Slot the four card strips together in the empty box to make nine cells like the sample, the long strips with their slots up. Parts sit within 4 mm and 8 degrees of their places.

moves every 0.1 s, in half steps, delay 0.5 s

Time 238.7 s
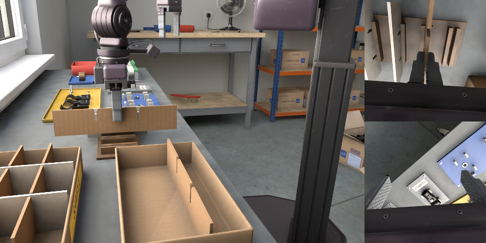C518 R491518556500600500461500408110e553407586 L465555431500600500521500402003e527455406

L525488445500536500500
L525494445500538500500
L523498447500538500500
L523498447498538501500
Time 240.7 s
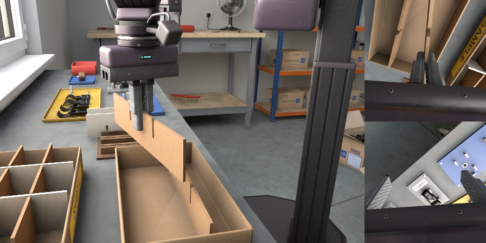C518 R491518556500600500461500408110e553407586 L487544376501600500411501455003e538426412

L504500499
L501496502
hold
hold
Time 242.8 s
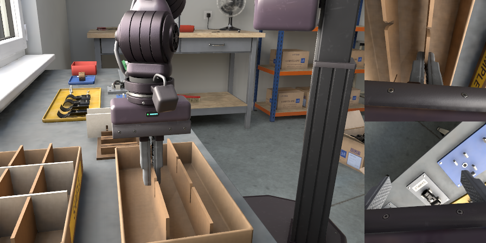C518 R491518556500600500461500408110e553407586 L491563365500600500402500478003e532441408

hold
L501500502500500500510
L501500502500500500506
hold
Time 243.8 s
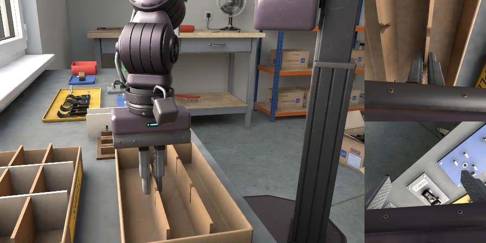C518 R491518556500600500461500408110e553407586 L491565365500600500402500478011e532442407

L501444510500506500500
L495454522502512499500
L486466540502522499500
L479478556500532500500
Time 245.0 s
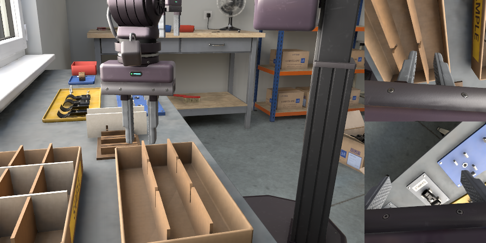C518 R491518556500600500461500408110e553407586 L485550381500600500400500510026e533427414

L477498566500536500500
L476498565500536500500
L476498565501538502500
L478498565501538502500
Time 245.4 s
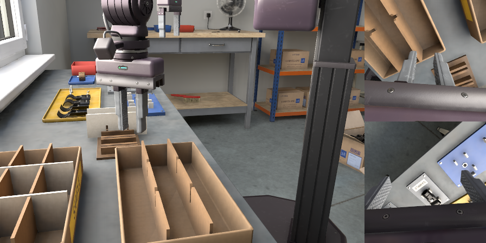C518 R491518556500600500461500408110e553407586 L478550397500600500409500541026e528424418

L478498565500536500500
L477498566500536500500
L476502565500538500500
L476506565500538500500e461506528
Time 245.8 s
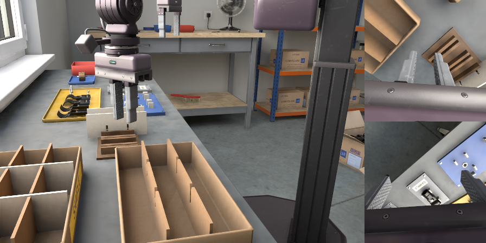C518 R491518556500600500461500408110e553407586 L473550410500600499422500563026e525423421

L477510566500538500500e459508532
L478510565500536500500e460510530
L483508548501526502500e470510523
L490506529501516502500
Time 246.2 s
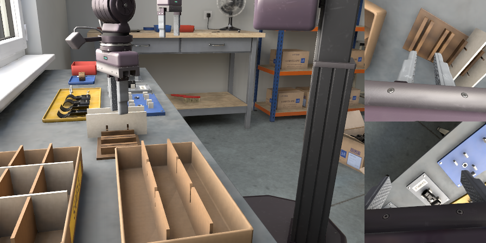C518 R491518556500600500461500408110e553407586 L467550424500600500444500583026e519423424

L497504513500508500500
L501500504
hold
hold
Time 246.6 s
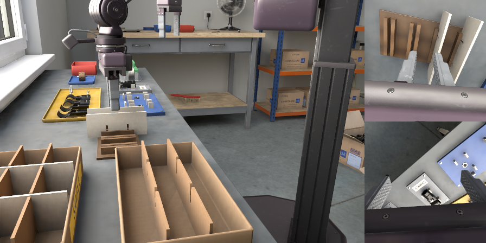C518 R491518556500600500461500408110e553407586 L461553440500600499473501596026e510424432

L503510500501500502500
L503524500503500500500
L503532497
L502536499
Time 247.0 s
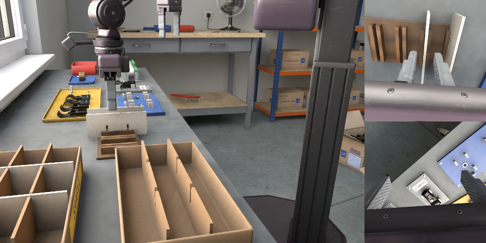C518 R491518556500600500461500408110e553407586 L460554443500600499478501598026e509425433

L503532500
L503522500
L503510503
hold
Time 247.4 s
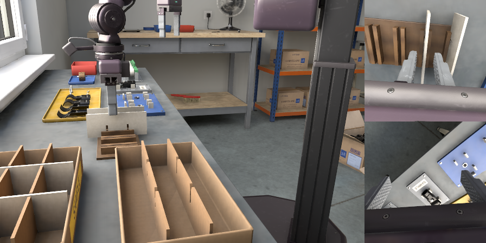C518 R491518556500600500461500408110e553407586 L460558442500600501478499598026e508427432

hold
L503496500500500500474
hold
hold
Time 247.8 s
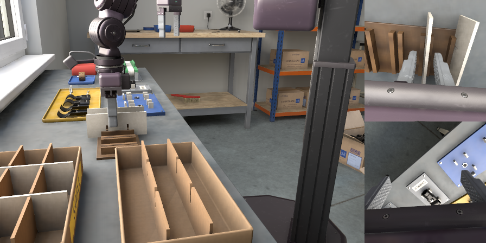C518 R491518556500600500461500408110e553407586 L460564442500600501478499598026e504432432

L503498500
hold
hold
L503496500
L503484500
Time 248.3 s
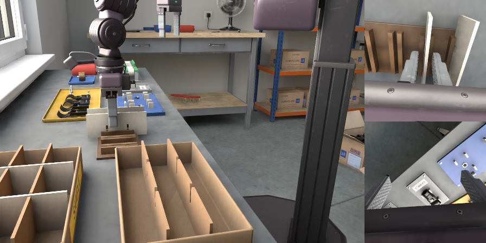C518 R491518556500600500461500408110e553407586 L460564442500600501478499598014e504432432

L503466500
L501444502
L503430500
L508432488
L517444470e533464502
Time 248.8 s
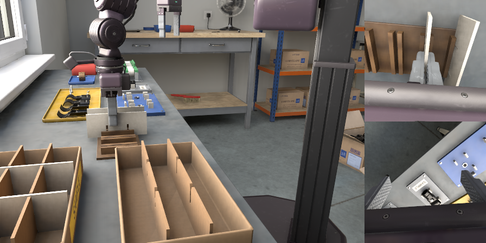C518 R491518556500600500461500408110e553407586 L460564442500600501478499598003e504432432

L526460444e535472495
L536472421e537480485
L541484411e533486483
L541490409e528492487
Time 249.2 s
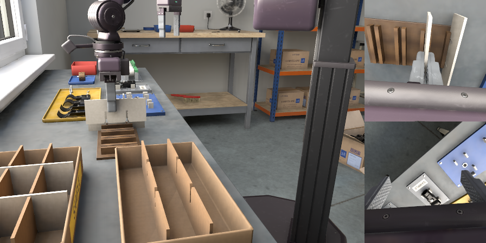C518 R491518556500600500461500408110e553407586 L460553442500600501478499598003e510425432

L542494410e523498486
L541496411e518500487
L541498411e513504487
L542498410e510508487
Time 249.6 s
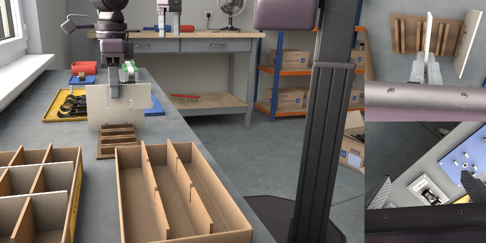C518 R491518556500600500461500408110e553407586 L465544430500600501478499598003e519418430

L541498409
L539498410
L541498411
L541498411
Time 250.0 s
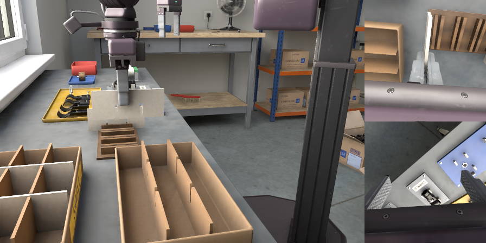C518 R491518556500600500461500408110e553407586 L475543407500600501478499598003e526416426

L541502411
L541508411
L541510411
L539510416
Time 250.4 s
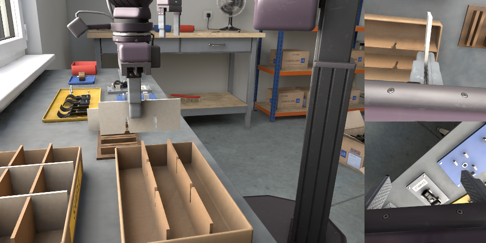C518 R491518556500600500461500408110e553407586 L482543389500600501478499598003e528418423

L531510438
L519508463
L508504485
hold
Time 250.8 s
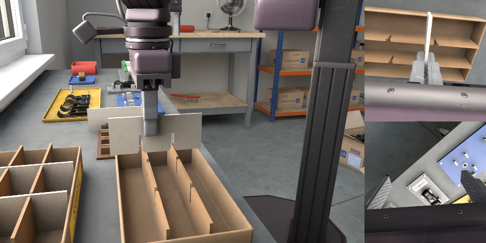C518 R491518556500600500461500408110e553407586 L492545366500600501478499598003e530425416

hold
hold
L504504502
L504512502
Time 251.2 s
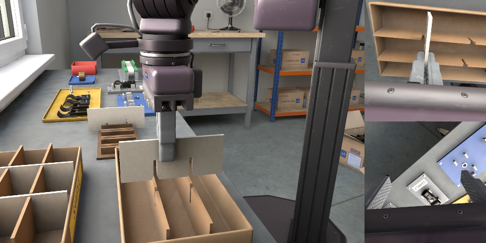C518 R491518556500600500461500408110e553407586 L497547354500600501478499598003e530430413

L504518502498500501500
L503520500
L503524503
L501528502
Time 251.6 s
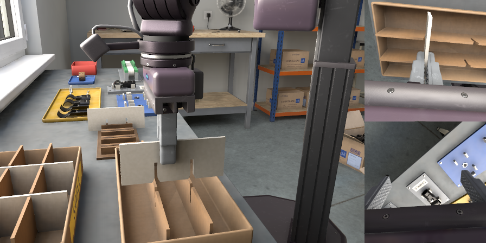C518 R491518556500600500461500408110e553407586 L497547354500600501478499598003e530431413

L503532500
L503534500
L503530500
L500530500
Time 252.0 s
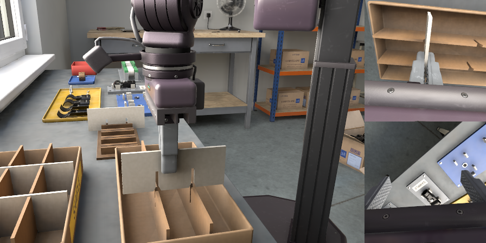C518 R491518556500600500461500408110e553407586 L498551354500600500478500598003e530433412

L501538502
L501544502
L503538500500500503500
L500504500
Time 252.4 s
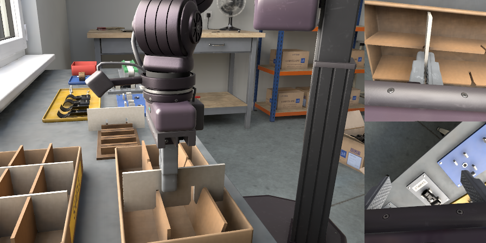C518 R491518556500600500461500408110e553407586 L498558354501600501478500597003e528438410

L503502503
hold
hold
hold
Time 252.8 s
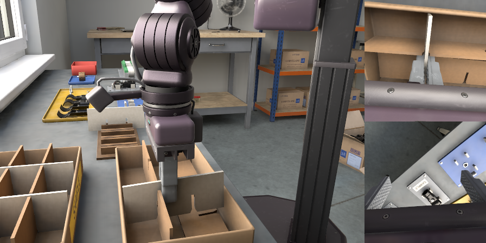C518 R491519556500600500461500408110e553407586 L498564355500600500478500598004e528443409

L503500503500500503500
L503498503499500506500
L503498503499500506500
L503496503501500504500
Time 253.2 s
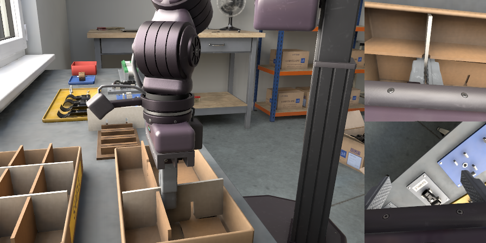C518 R491518556500600500461500408110e553407586 L498564354500600499478501597003e528443408

L500492503
L500488503
L501484502
L504482502
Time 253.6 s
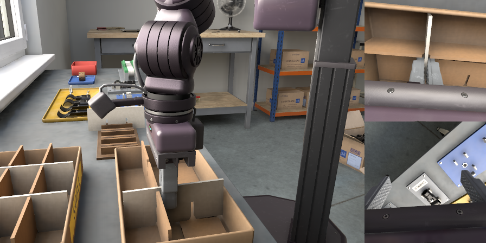C518 R491518556500600500461500408110e553407586 L498564354498600499478500598003e529442408

L504480502
L503478500
L503480500
L501480502
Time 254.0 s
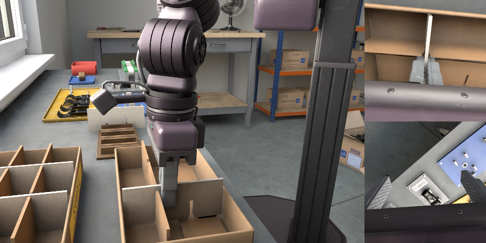C518 R491518556500600500461500408110e553407586 L497563354496600500478499598003e529441409

L501478502
L503476500
L503474500
L503472500
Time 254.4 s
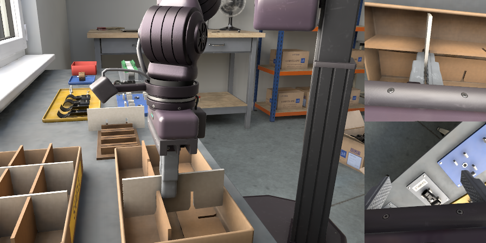C518 R491518556500600500461500408110e553407586 L498560354496600500478499598003e529438409

L503474503
L503476503
L503480500
L503484500
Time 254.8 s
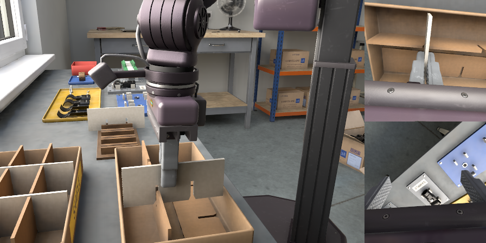C518 R491518556500600500461500408110e553407586 L497555354497600500478499598003e530434411

hold
hold
hold
L504496502498494501500
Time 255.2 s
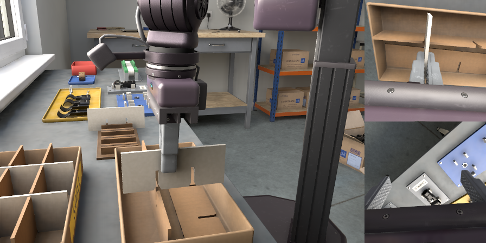C518 R491518556500600500461500408110e553407586 L498549354496600500478499598003e531431412

L507494502496488501500
L510494502494480499500
L513494503490470498500
L515496506490466498500
